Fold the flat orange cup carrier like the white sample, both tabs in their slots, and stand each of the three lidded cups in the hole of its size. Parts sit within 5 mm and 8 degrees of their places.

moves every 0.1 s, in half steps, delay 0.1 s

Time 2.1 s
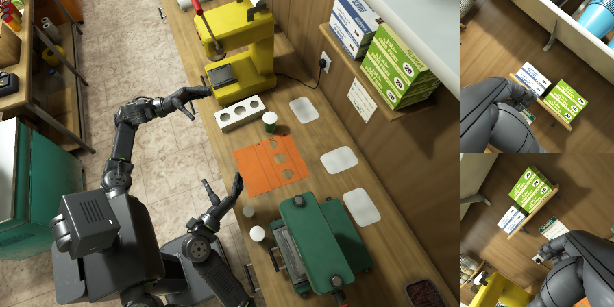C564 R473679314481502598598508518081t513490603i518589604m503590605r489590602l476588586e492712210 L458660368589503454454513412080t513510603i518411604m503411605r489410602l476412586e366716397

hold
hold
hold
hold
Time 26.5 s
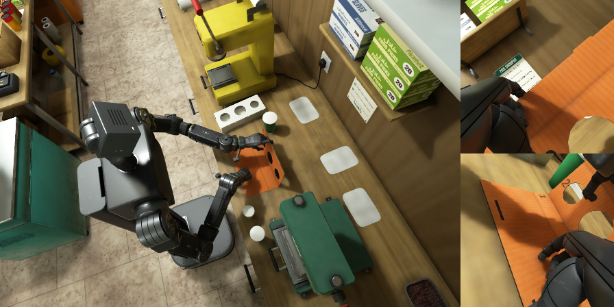C564 R479813362499600499560501580048t513498604i513581605m505536562r491534556l482533550e436778276 L515789394572569505431572495038t512496596i512425598m506465560r492466555l482467550e400769420

L542528514500500500500
Ri502494501 L525528508501500494500m500496503
L512528502501500490500i502511499m500496504
L504530499501502490500
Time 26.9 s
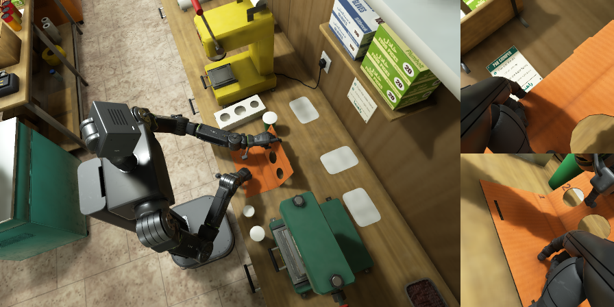C564 R479813362499600499560501580048t513498604i513581605m505536562r491534556l482533550e436778276 L522792397572569505431573495038t512496596i512425598m505465560r492466555l482467550e404769417

L498532498501502492500m500496504
L493536497501502494500
L491536495t501503501i502515499
L489534493502500498500i502518500m500499502
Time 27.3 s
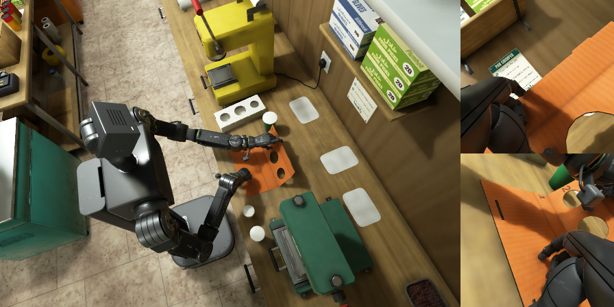C564 R479813362499600499560501580049t513498604i513582604m505536562r491534556l482533550e436778276 L523795397576565505436576495040t512492596i512418596m505460565r492466555l482467550e402774408

L487526494i502521500
Ri501493502 Li502521500
Li502519500m500500501
Li503519500m499500500
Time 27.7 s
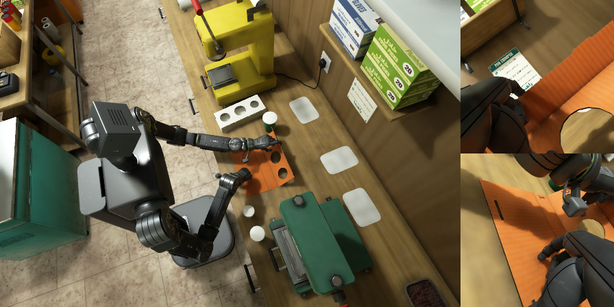C564 R479813362499600499560501580048t513498604i513581605m505536562r491534556l482533550e436778276 L522799396577564505436577495042t513496596i512423596m505461565r492466555l482467550e401775405

hold
Ri502494501 Li503519499m499500500
Li502518499m500500499
Ri502494500 Li501518499m500500499
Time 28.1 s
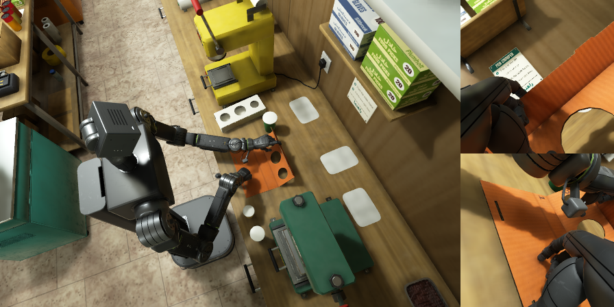C564 R479813362499600499560501580048t513498604i512580605m505536562r491534556l482533550e436778276 L522799397577564505436577495040t513496596i513425597m504463564r492466555l482467550e401775405

Lm500500499
Ri502494500
hold
Li502516498m501500501
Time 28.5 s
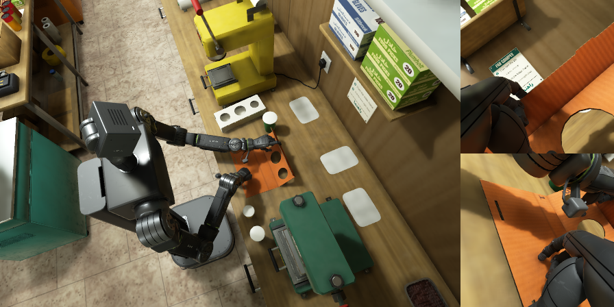C564 R479813362499600499560501580048t513498604i513581604m505536562r491534556l482533550e436778276 L522798396577564505436577495039t513496596i513427598m505463562r492466555l482467550e401775405

Li502515499
Lt500504505i501511508
L493508497t501506508i501512510
Ri501494502 L492510497t501505507i502511509
L490510497i502507504
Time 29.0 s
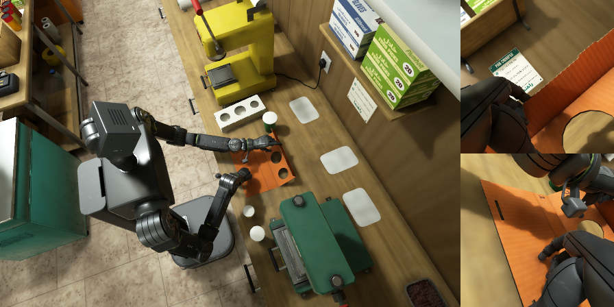C564 R479813362499600499560501580048t513498604i513581604m505536562r491534556l482533550e436778276 L521799396577564505436577495044t513502604i512427607m506463563r492466555l482467550e401775405

L489510495500500502500t499501501i502505501
L487510496i501503500
L487512496501500504500i501501500
L488514498499502508500i501499500
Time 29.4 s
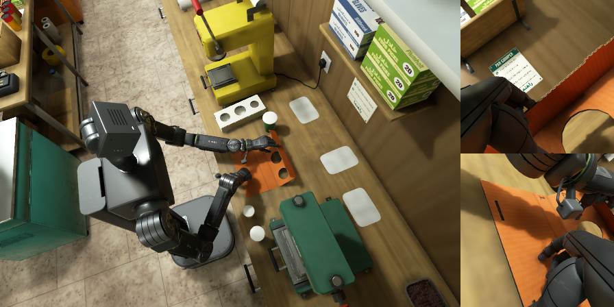C564 R479813362499600499560501580048t513498604i512581605m505536562r491534556l482533550e436778276 L520800396576564505436576495045t512503605i514427608m506463563r492466555l482467550e399775405

L488514498499502510500i500497499
L486516500498500516500i500496499
Ri502494501 L486520498499500522500i499497498
L486524500498500529500i499498498
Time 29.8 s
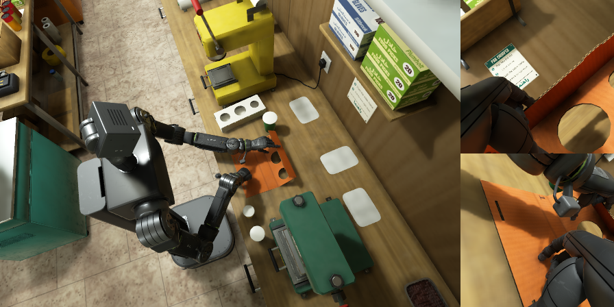C564 R479813362499600499560501580048t513498604i512581605m505536562r491534556l482533550e436778276 L518802396571570505430571494048t512503605i514421607m506463563r492466555l482467550e399774410

L488528500499502535500i499499497
L488530500497502539500i500500497
L490528501497500539500i500501497
L490524499499500533500
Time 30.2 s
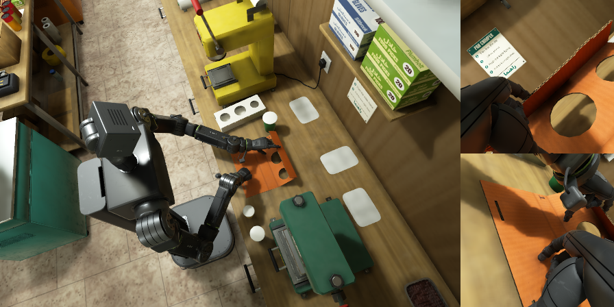C564 R479813362499600499560501580048t513498604i513580605m505536562r491534556l482533550e436778276 L516806396557582504418557494055t512503605i512408601m506463563r492466555l482467550e404767420

L492514499499500522500i500511503
L494500499i500517505
L498474500i501521507
L504444501500500500500i501524507
